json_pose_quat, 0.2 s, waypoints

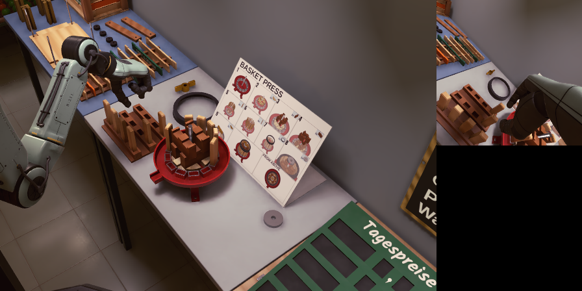R 383 340 217, 7 -5 -100, 84 54 4, 17, tips 19 31 148, 20 82 150, 8 52 89, -14 49 80. Base. Camera 371 -740 1103, 17 68 -72, 97 -23 0
{"arm": {"position": [0.383, 0.340, 0.217], "rotation": [0.044, 0.482, 0.875, -0.004], "gripper": 0.017, "thumb": [0.019, 0.031, 0.148], "index": [0.020, 0.082, 0.150], "middle": [0.008, 0.052, 0.089], "ring": [-0.014, 0.049, 0.080]}, "base": [0.000, 0.000, 0.000]}

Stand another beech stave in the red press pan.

{"arm": {"position": [0.349, 0.379, 0.182], "rotation": [0.025, 0.539, 0.842, 0.010], "gripper": 0.016, "thumb": [0.020, 0.031, 0.148], "index": [0.020, 0.081, 0.150]}}
